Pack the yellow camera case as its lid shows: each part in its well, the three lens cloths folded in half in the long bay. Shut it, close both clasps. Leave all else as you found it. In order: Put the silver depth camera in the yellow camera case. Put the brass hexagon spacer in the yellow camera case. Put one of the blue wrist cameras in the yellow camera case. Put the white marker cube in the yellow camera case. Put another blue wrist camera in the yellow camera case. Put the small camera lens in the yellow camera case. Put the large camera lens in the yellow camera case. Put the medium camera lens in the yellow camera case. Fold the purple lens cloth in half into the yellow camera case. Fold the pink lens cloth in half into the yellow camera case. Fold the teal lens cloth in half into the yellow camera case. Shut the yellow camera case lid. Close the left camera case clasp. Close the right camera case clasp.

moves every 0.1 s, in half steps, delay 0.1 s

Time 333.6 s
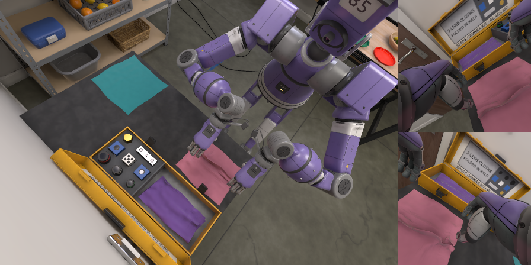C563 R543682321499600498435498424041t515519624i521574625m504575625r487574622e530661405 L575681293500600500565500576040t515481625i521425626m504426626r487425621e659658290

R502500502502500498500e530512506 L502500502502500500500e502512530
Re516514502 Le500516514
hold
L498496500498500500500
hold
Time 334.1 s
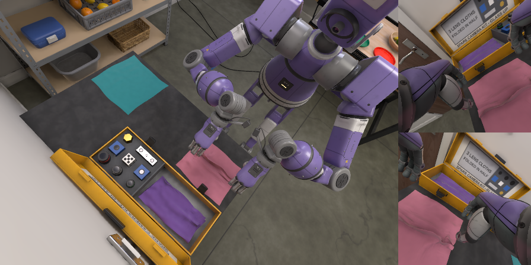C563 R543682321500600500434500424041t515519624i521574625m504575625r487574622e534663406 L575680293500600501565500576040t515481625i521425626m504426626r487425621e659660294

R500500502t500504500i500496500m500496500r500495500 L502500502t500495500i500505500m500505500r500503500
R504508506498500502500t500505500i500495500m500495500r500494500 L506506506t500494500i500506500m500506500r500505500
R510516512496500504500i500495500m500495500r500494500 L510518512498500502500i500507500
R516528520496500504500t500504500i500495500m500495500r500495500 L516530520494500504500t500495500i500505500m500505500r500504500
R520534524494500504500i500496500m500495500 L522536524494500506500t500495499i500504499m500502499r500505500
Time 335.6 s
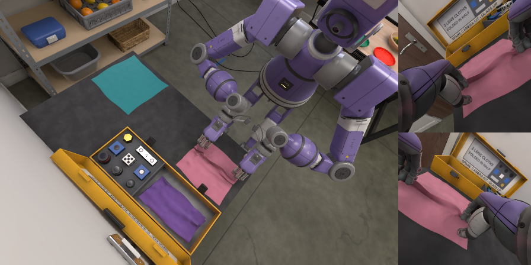C563 R555707336490599488435484425023t515528625i521565626m504565626r487566622e544672429 L587707307490599488565515574022t515472624i521435625m504435625r487434621e680669307

L500512500
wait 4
R498504500 L500504498
hold
L500504500t501500501
R502502504 L502504504
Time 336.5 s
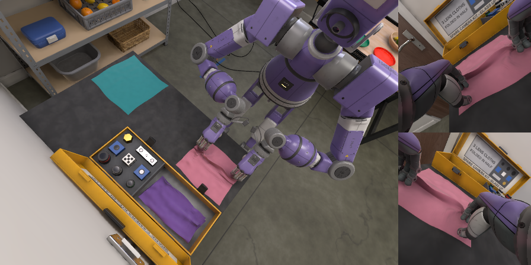C563 R555709335490599488435484425022t515528624i521565626m504566626r487566622e544672429 L587709307490599488565515574022t515471624i521435625m504435625r487434621e680669307

R508504510 L506504508
R512504512 L510504512
R512504514 L512506516t500504501
R512504514t499495501 L514506516t500506501
R514506514t499493501 L514506516500500500500t500508501
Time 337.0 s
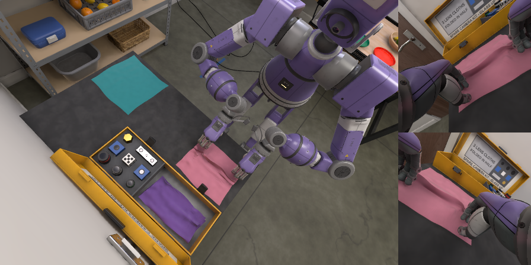C563 R556709338489599488435484426018t516533623i521565626m504566626r487566622e545672431 L589709310490599488565516574016t515466624i521435625m504435625r487434621e682670308

R514506516 L514506516t500510502
R514506516t499490502 L514506516t500511502
R514506514t499488503 L514508516t499513502
R516506516t499487503 L514508516t499514502
R516506516t499485503 L516508518t499516503
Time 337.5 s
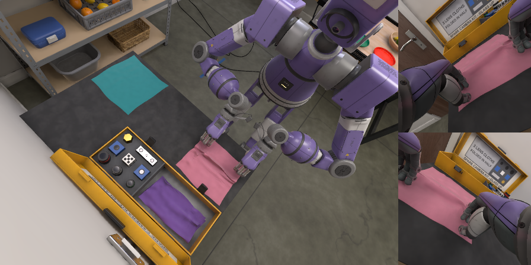C563 R559710341489599487435484426016t515535623i521565626m504566626r487566622e546673433 L591710313489599488565516574015t516465623i521435625m504435625r487434621e684670310

R514508518t499484503 L516508518t499517503
R514508518t499483503 L516508518t499518503
R516508518t499481503 L516510518t499518503
R516508518t499480503 L516510518t499519503
R516508518t499479503 L516508520t499521503
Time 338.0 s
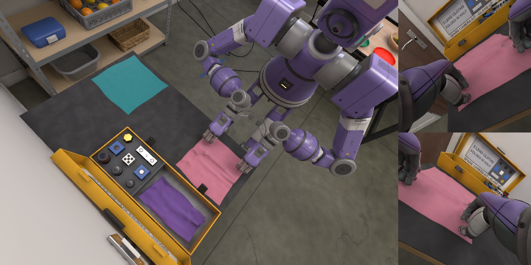C563 R562710345489599487435483426016t515534623i521565626m504566626r487566622e548673436 L594709316489599487565517574017t515466623i521435625m504435625r487434621e686671312

R516508518t499478503 L518510520t499522503
R516510518t499478503 L516510518t499522503
R514510514t499478503 L514510514t499523503
Rt499477503
Rt499476503 Lt499523502
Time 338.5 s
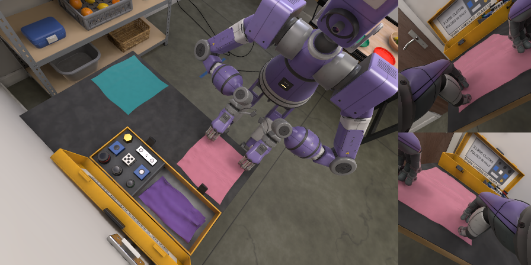C563 R565709347489599487435483426019t515532624i521565626m504566626r487566622e549673438 L597709319489599487565517574019t515469624i521435625m504435625r487434621e688671313

Rt500476502 L506512508t499523502
Rt500475502 Lt499524502
R506506506t500474502 L506506508
R506500506t500473502i500501500r500501500 L506500506t499526501i500499500m500499500r500499500
R500496498t500469500i500506500m500506500r500507500 L498496498t500531499i500493500m500493500r500493500
R490494488502500498500t500470497i500509499m500509499r500509500 L488496486502500498500t500528498i500491500m500491500r500491500
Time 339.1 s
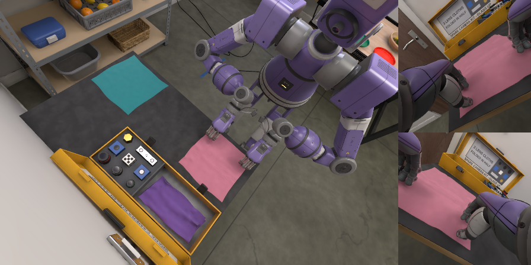C563 R565708348490599488435484426036t515516626i521567626m504567626r487567622e549673438 L597708319490599488565516574038t515486625i521433625m504433625r487433621e688671313

R480496476504500498500m500508500 L478496476502500496500
R472498468504500498500t500490497i500504500m500504500 L472498468502500496500t500506499
R468498464504500498500t500515501 L470500464504500498500t500484501
R470500466504498496500t500522502e482494470 L470500466504498498500t500478501e474494480
R470500464t500520501e482492470 L468500466504500498500t500481500
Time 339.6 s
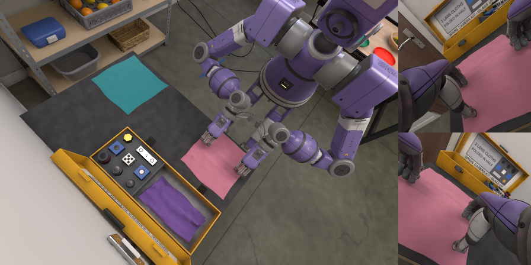C563 R558708340492599492435489425051t515508625i521574626m504574625r487575622e546673431 L590708312493599491565512575050t515491625i521426626m504426625r487425621e681671309

R468500464502500498500t500511500e486494470 L468502466504500496500
R472504468504500498500e490496474 L472504468
R478508474502500496500 L476508474502500498500
R488512484 L484512484502500498500t500499500
R494516494500500500500 L494516492
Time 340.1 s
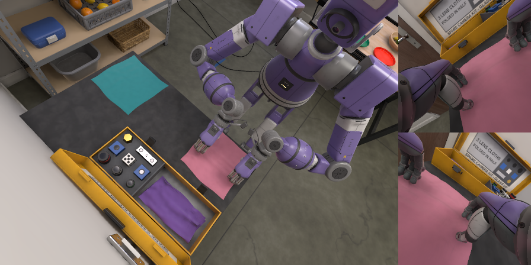C563 R552709333495600494435492424041t515519625i521574626m504574625r487575622e543672425 L584709305495600493565508575041t515482624i521426626m504426625r487425621e676670306

R498514500 L500514498
L502514498
Rt501502500 Lt501498500
Lt502497501
hold
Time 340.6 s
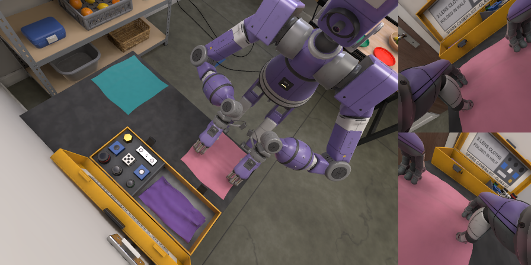C563 R552709332495600494435492424041t514519624i521574626m504574625r487575622e543672424 L583709304496600495565507575041t514482624i521426626m504426625r487425621e675670306

R498510500 L502510498
R498506500 L502508498
Rt501502500 L500506498t502497500
R498504500
R496504498 L498504496
R492504492t501503500 L494504490
R490504488 L490504486t502496499
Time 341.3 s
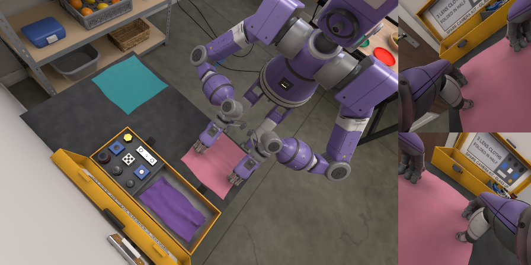C563 R552709332495600494435492424042t515518624i521574626m504574625r487575622e543672424 L584709304496600494565507575041t515482625i521426626m504426625r487425621e675670306

R488504486 L488504486t502494499
R488504486t501506500 L488504486
R488502488t501507500 L490502486t501495499
R486502488t501508500 L490502486
R486502488t501507499 L488504488t500496500
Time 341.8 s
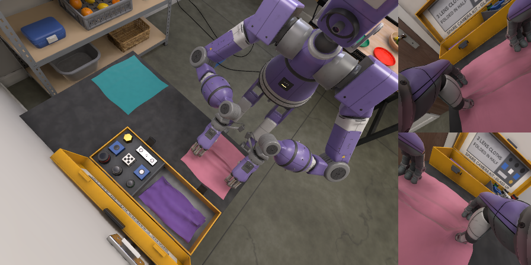C563 R549709329495600494435492424041t515519625i521574626m504574625r487575622e543672422 L581709301496600494565507575038t516479624i521426626m504426625r487425621e673670305

R488504488 L490504488t500498500
R490504488 L490504488t500498500
R490502488t500501500 L488504486
R490502486 L488504486t500496500
R488504486t500501500 L490504486
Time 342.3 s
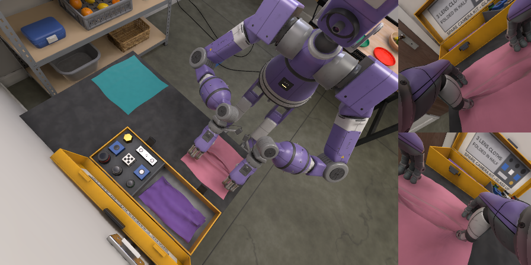C563 R546709326495600494435492424038t516521624i521574626m504574625r487575622e542671419 L578709298496600494565507575041t516482624i521426626m504426625r487425621e670669304

R488504486 L490504486t500495500
R490504492t500502499 L492504488
Lt500493499
hold
Rt499503500 Lt500492499
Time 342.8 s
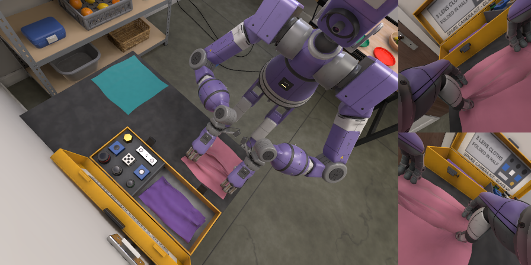C563 R545709324495600494435492424040t516519624i521574626m504574625r487575622e542671418 L576709296496600494565507575041t515482625i521426626m504426625r487425621e669669304

hold
hold
hold
R498492500 L500492498t500497499
R500478500t499501500i500503500m500503500r500503500 L500478498t499499500i500498500m500498500r500498500
R502464500498500502500t499492500i500508500m500508500r500508500 L500464500496500504500t499510500i500492500m500492500r500492500
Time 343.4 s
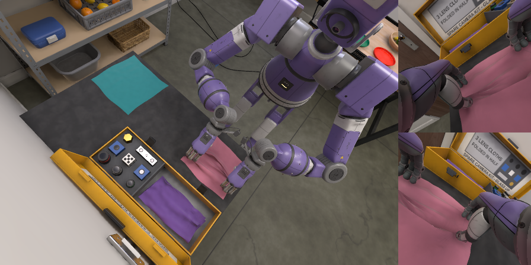C563 R544707324494600494435492424039t515521624i521575626m504575625r487575622e542671418 L576707295496600494565508575036t515476624i521425626m504425625r487425621e669669303

R502460502494500506500t500485500i500513500m500513500r500513500 L502462504492500508500t500517501i500487500m500487500r500487500
R502468504486500512500t500481500i500516500m500516500r500515500 L504470504486500512500t500521500i500484500m500484500r500484500
R504482506482502516500t501480500i500517500m500518500r500517499 L504482506482502516500t500520500i500483500m500483500r500485500
R506488506480502518500t501482499i500515500m500518500r500517499 L506486506480502518500t500518499i500486500m500482500r500486500
R506488506478502520500t500486498i500510499m500514499r500511500e508506528 L506488506480502520500t500514498i500490499m500486500r500486500
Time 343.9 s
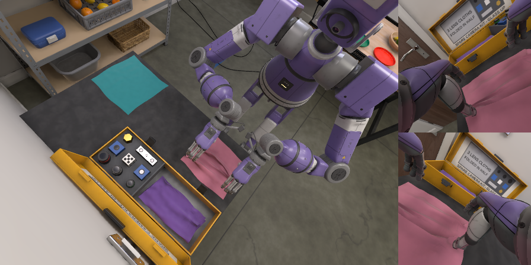C563 R545700324483597482436475427089t515495624i521599626m504599626r487598622e543672422 L577700296484597481564525573088t515504624i521402626m504402625r487403622e674669305

R506488506478500520500i500507498r500507500 L504488506478500520500i500493499e526504510
R506488506478500520500i500504499m500503500r500504500 L504490506478500520500i500495499
R504490506480502518500t500499500 L504488506480502520500r500498500
R504490506480502518500 L506490506480502518500
R504490506478500520500 L506490504478500518500
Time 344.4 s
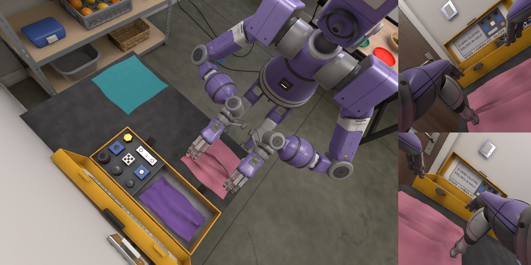C563 R545696325467587463442450435096t515487623i521606624m504607625r487606622e546673429 L577696297467587463558550565096t515512623i521396625m504394625r487393622e680670308

R504490506478500520500 L504490504478500520500
R504490506480502518500 L504490504480500520500
R504492504482502516500 L504492504482500516500
R504494504486500512500 L502494504486502512500
R504496502490500508500e500500506 L500496504490502510500
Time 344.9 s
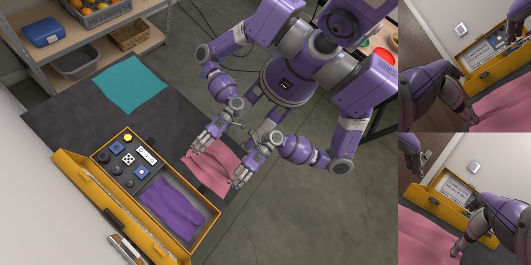C563 R546693326454573450451432446096t515488623i521606624m504607625r487607622e550675434 L578693297454573449549569554096t515512623i521396625m504394625r487393622e685672313

R500498502494500504500
R500498500498500502500 L500500500498500502500
R500500500
hold
hold
hold
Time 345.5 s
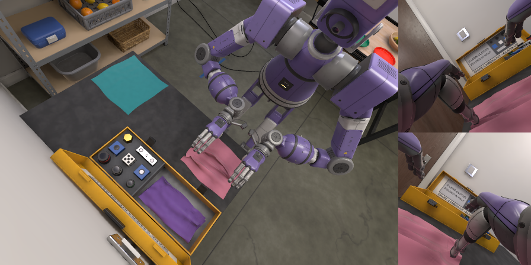C563 R546692326452571448453429448096t515488623i521606624m504607625r487607622e549675434 L578693298452570447547571552096t515512623i521396625m504394625r487393622e685673313

B498500500
B488500500
B473500500
B458500500
B448500500
B443500500
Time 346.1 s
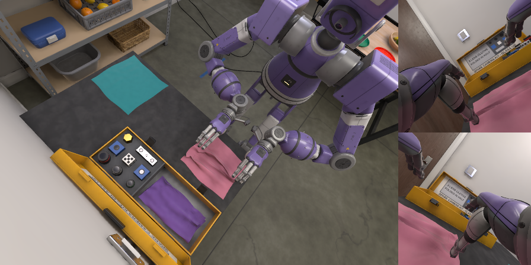C563 R554693335453571448452429447096t515488623i521606624m504607625r487607622e560675446 L586693307452570448547571552096t515512623i521396625m504394625r487393622e696672325

B445500500
B453500500
B465500500
B481500500
hold
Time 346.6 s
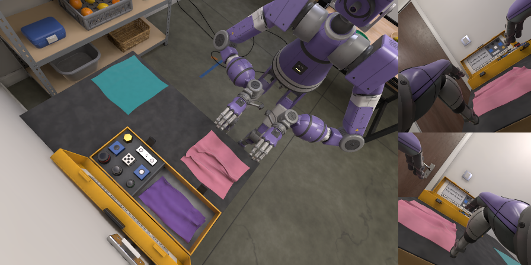C563 R572692355452571448453429448096t515488623i521606624m504607625r487607622e575675462 L603692326452570447547571552096t515512623i521396625m504394625r487393622e711673342

hold
hold
hold
hold
hold
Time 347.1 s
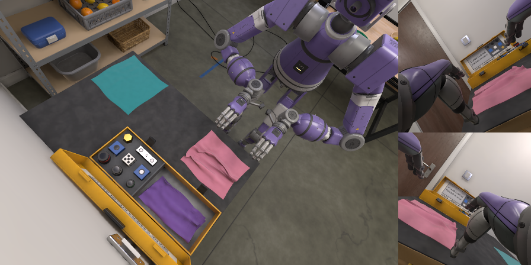C563 R571692354452571448452429448096t515488623i521606624m504607625r487607622e574675462 L603693326452570447547571552096t515512623i521396625m504394625r487393622e710672341

hold
hold
hold
hold
hold
hold
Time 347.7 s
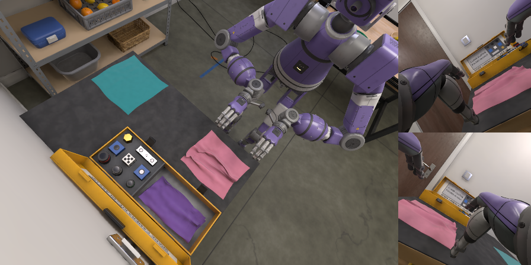C563 R571692354452571448452429448096t515488623i521606624m504607625r487607622e574675462 L603693326452570447547571552096t515512623i521396625m504394625r487393622e710672341

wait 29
R500508500 L500508500
R502518500 L502518500
R504530500 L504530500
R504538500 L506540500
R506544500 L506546502
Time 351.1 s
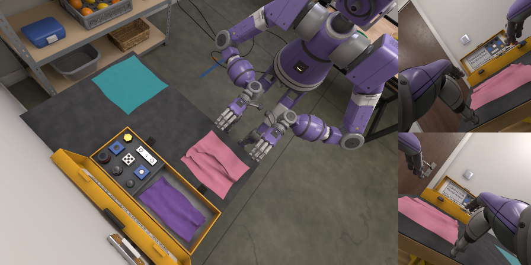C563 R572698354452571448452429448096t515488623i521606624m504607625r487607622e576676462 L603698326452570447547571552096t515512623i521396625m504394625r487393622e711673343

R506546500 L506548500
R506548500e510506496 L504550500e498506506
R506546500e508506494 L504548500
R504548500e510508494 L504548498502500498500
R502548500e512508492 L502548496
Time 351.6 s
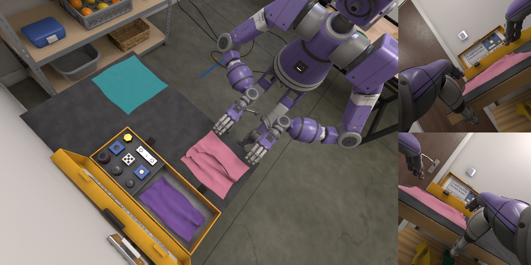C563 R573711354452571448453429448096t515488623i521606624m504607625r487607622e580678461 L605712326452571448548571552096t515512623i521396625m504394625r487393622e710675345

R500544496 L494544490
R498540494 L488536484
R496532494 L488528486
R496522496 L490518490
R498510498 L494508494
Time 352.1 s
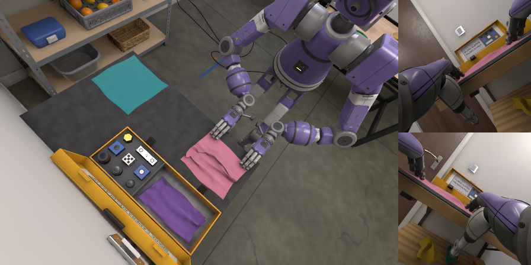C563 R573720353452571448453429448096t515488623i521606624m504607625r487607622e582680459 L602721323452571448548570552096t515512623i521396625m504394625r487393622e707677347

L498502498
hold
Li500498499
hold
R500502500 L500502500
R500504500 L500504500i500497499
R500504500
R500506500 L500504500i500497499
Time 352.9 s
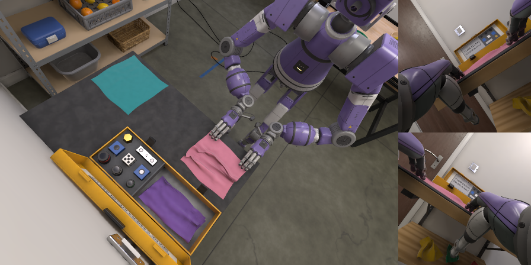C563 R573721353452571448453429448096t515488623i521606624m504607625r487607622e582680458 L602721322452571448548571552096t515512623i521394624m504393625r487393622e706677347

R504506504m500499500 L504504504
R508504508 L510502510i500501500
R510504512 L512502512m501503500
R512502514m500497500 L514504514
R512504514i500497501m501496500 L514504516i500502501m500504501
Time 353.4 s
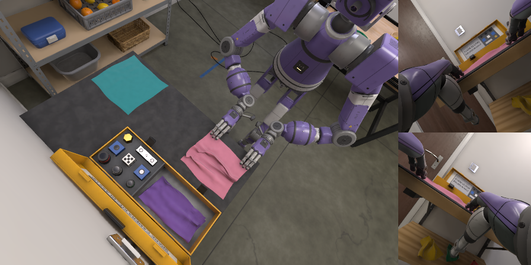C563 R574722355452571448453429448096t515488623i521608623m504609625r487607622e583680460 L604721325452571448548571552096t515512623i521392623m504391624r487393622e708677348

R512504512m501496501 L514502516
R512502514m501495501 L512502514i500503501m500506501
R514502514i500496501 L514504514i500504501m500506501
R514504514m500494501 L514504516m500507501
R514504514i500496502 L514504516
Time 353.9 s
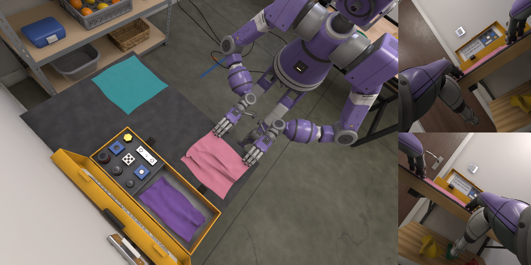C563 R577722358452570448453429448096t515488623i521607623m505609625r487607621e584680462 L608722328452571448548571552096t515512623i521393623m504391625r487393622e711677350

R512504514m499493501 L514504516m500508501
R512504514 L516504516i500504501
R514504514i500495502 L514504516
R514504514m500492502 L514506516m500509501
R514504514 L514506518i499506502m500509502
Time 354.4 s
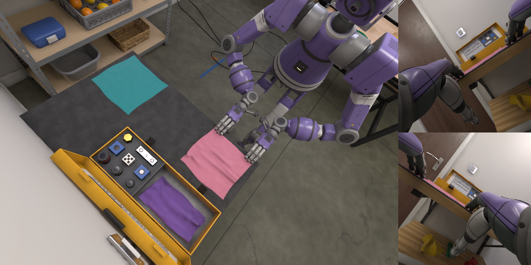C563 R580722361452570447453429448096t515488623i521607624m504608625r487607621e585680465 L611721332452571448548571552096t515512623i521393623m504391625r487393622e713677351

R514504516i500495502 L516504518i499508502
R514504516m500492501 L516504518i499509503m500510502
R514504516i500495502m500491501 L516506516i500510503
R514504514 L516506516i500511503m500510501
R512506514 L516506516i500512503
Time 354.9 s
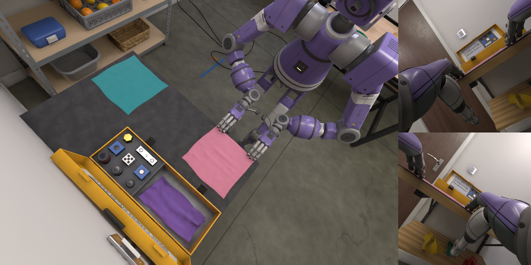C563 R583721364452570447453429448096t515488623i521605624m504607625r487607622e587680467 L614721335452570448547571552096t515512623i521395624m504393625r487393622e716677353

R510506512 L512506514i500513503
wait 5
Rm500491500
hold
hold
Lm500509502
Ri500497501m499492501
hold
Rm499493502
hold
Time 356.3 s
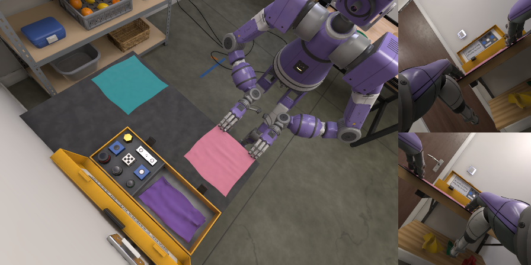C563 R584721366452570447453429448096t515488623i521605624m504606625r487607622e587680468 L615721337452570447547571552096t515512623i521397625m504394626r487393622e717676353

Rm500493502 L502508502502500498500m500508501
hold
hold
Ri501498501 Lm500508500
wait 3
Ri500498501 Lm500507501
hold
Lm500506501
hold
hold
Rm500492501
Ri500499500 Lm501506501
Li501511503m501505501
hold
Rm500493500
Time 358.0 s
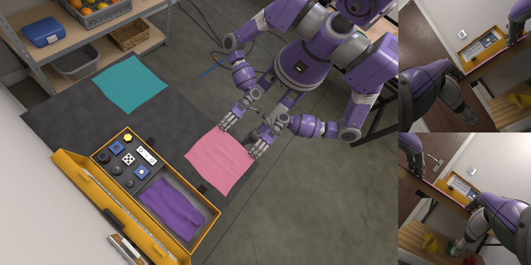C563 R584721366452570447453428448096t515488623i521604625m504606625r487607622e587680468 L615721337452570447547572552096t515512623i521398625m504394625r487393622e717676353

Li500511502
hold
Ri500501500 Li500510502m500505501
Rm500494501
Li500511502
Lm500504500
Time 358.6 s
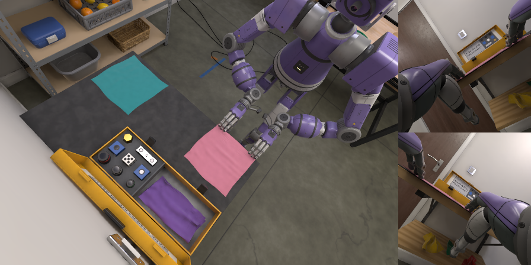C563 R584721366452570447453429448096t515488623i521606624m504606625r487607622e587680468 L615721337452570447547572552096t515512623i521398625m504394625r487393622e717677353

hold
Lm499504500
Li499512503
Rm500494502
Li500511502m500503501
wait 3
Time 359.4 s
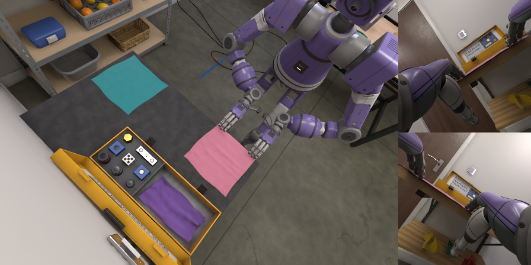C563 R584721366452570447453429448096t515488623i521606624m504607625r487607622e587680468 L615721337452570447547572552096t515512623i521399625m504394625r487393622e717677353

Li500512503
Ri499499500m500493501
Li500511503m500502501
Li500510502
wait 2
Li500508501
Ri500501499 Lm501502500
Li499507501
hold
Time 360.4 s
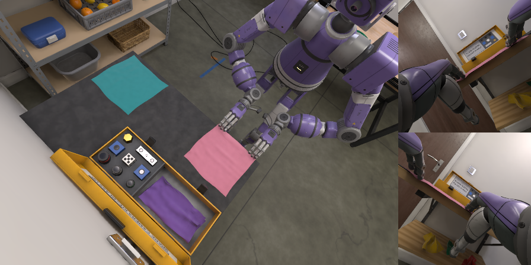C563 R584721366452570447453428448096t515488623i521605624m504606625r487607622e587680468 L616721337452570447547572552096t515512623i521401626m504394625r487393622e717677353

Ri501502499 Lm501503500
Rm501494501
hold
Ri500503498
Ri500503498
R498500498i500504498 L500502498
R498494496 L498496496
R494492492i500505497 L494492490i500507502
R490492488i500503499 L488492486m500500501
R488496486i500502499m500499500 L484498482m499498500
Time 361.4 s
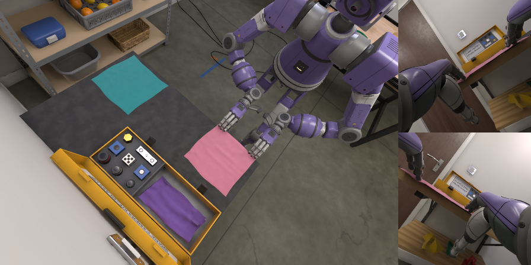C563 R583720365452571448453429448096t515488623i521606624m505601626r487607622e586680468 L615719337452570448547571552095t515512623i520409628m505396626r487393622e717676353

R488502486i500501500m500502500 L482506478i500499500
R488510488m499505499 L482514476i501496499
R490514492i500501500 L484522476i501493499
R494512494m500503499 L486526478i502491499
R496510496m500502500 L486526478i503490499
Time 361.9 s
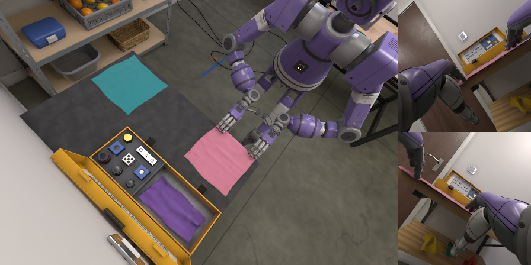C563 R581721363452570447453429448096t515488623i521606624m504606625r487607622e586680466 L614719336450568447546573550094t515512623i519412627m504394625r487393622e716677353

R498508498 L488524480i503490499
R502506502 L492522482i504490499
R504506504 L494516490i503495499
R506504508 L502508500i502498499
R508504508m500498501 L504508502
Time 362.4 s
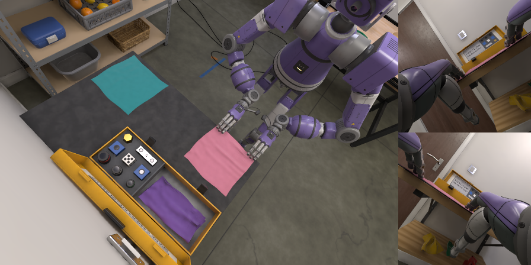C563 R582722364452570447453429448096t515488623i521607624m504609625r487607622e587680467 L614721335451569447546572551096t515512623i522397625m504393625r487393622e716677353

R508504510m500497501 L506506506i501501500
R510504510i500498501 L506504508i500504501
R510504510m500496500 L508504510i499507502
R508504508i500497501m500495500 L508504508i499508502
Li499510503m501504501
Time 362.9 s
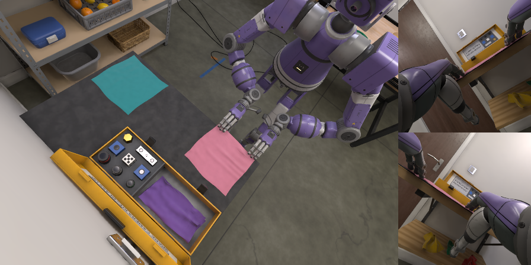C563 R584722365452570447453429448096t515488623i521607624m504609625r487607622e587680468 L615722337452570448547571552096t515512623i522395624m504391625r487393622e717677354

Rm500494501 Li499511503
Ri500496501 L502504502i499512503m501505501
Rm500494501 Li498513503
Ri500496502m500493501
hold
Rm500492501 Lm500504500
Ri500496502
hold
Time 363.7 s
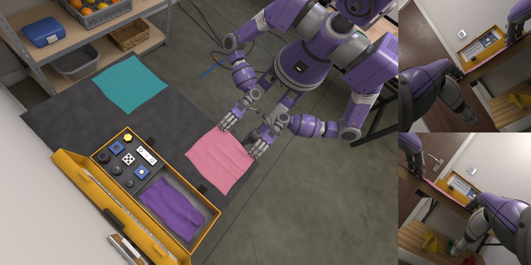C563 R584722365452570447453429448096t515488623i521607624m504608625r487607622e588680468 L615721337452570447547571552096t515512623i521397625m504393625r487393622e717677354

Lm500504501
Ri501496501m501492501
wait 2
Rm500493502
Ri500498501
Li499511502
hold
R502506502i500498501
